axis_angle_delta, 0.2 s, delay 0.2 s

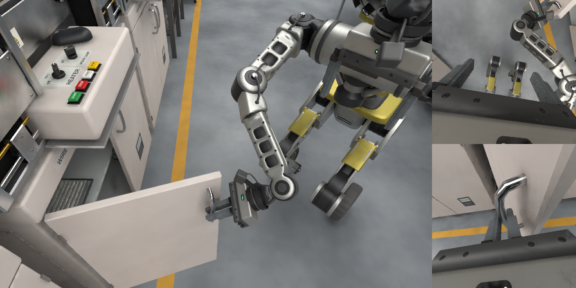R 603 -65 588, 65 -55 -52, -65 -76 0, 12. L 402 95 941, 0 0 -100, 0 -100 0, 110. Camera 834 166 1225, -49 -46 -74, -71 71 2

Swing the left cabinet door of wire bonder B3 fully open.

right position: 1.0 1.4 -0.1; rotation: -0.56 -0.45 0.69 0.6; gripper: 2.7
left position: 0.0 0.0 0.0
